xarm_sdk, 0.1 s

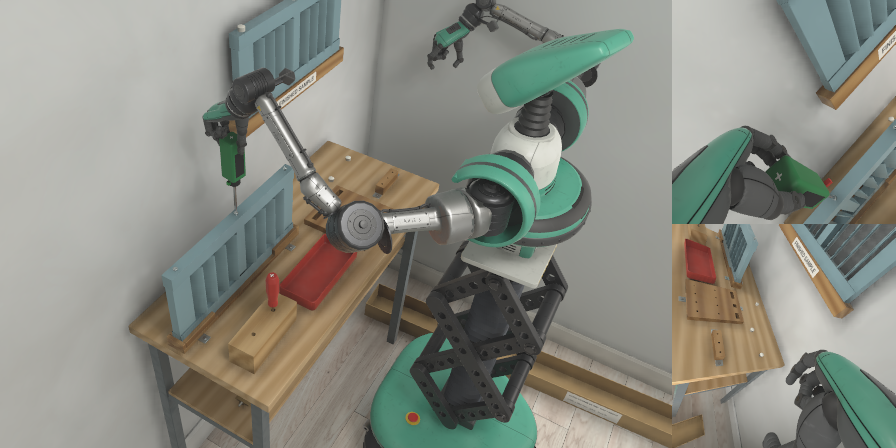R 400 -480 317, 1 0 -100, 70 71 0, 41, tips 16 9 116, 15 85 118, 6 43 74, -9 40 66, -21 39 59. L 563 364 454, -2 0 -100, -97 26 2, 36, tips 19 -25 127, 23 -77 127, 3 -75 126, -10 -40 66, -22 -40 59. Base. Camera -174 1272 1291, 34 -65 -68, -86 -50 6
right.set_servo_cartesian([400.3, -479.6, 316.6, 179.9, 0.4, 135.6])
right.set_gripper_position(359)
right.move_thumb(15.5, 8.6, 116.3)
right.move_index(15.1, 84.9, 117.7)
right.move_middle(6.0, 43.4, 74.2)
right.move_ring(-9.4, 40.4, 65.6)
right.move_little(-21.4, 38.8, 59.1)
left.set_servo_cartesian([563.1, 363.8, 454.0, 178.8, -0.4, -105.0])
left.set_gripper_position(315)
left.move_thumb(18.5, -25.3, 127.3)
left.move_index(23.1, -76.9, 126.7)
left.move_middle(3.1, -75.0, 126.3)
left.move_ring(-10.0, -40.2, 66.1)
left.move_little(-21.7, -39.5, 59.4)
base.move(0.0, 0.0, 0.0)

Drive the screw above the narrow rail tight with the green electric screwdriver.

right.set_servo_cartesian([401.2, -479.2, 316.5, 180.0, 0.4, 135.6])
right.set_gripper_position(357)
right.move_middle(6.0, 43.4, 74.3)
right.move_ring(-9.5, 40.5, 65.6)
right.move_little(-21.3, 38.8, 59.2)
left.set_servo_cartesian([563.8, 365.0, 448.0, 178.4, -0.5, -105.0])
left.set_gripper_position(184)
left.move_thumb(18.5, -58.7, 117.2)
left.move_index(21.8, -59.8, 123.7)
left.move_middle(3.8, -58.9, 121.5)
left.move_ring(-10.1, -40.3, 66.2)
left.move_little(-21.5, -39.5, 59.4)
base.move(0.0, 0.1, 0.0)
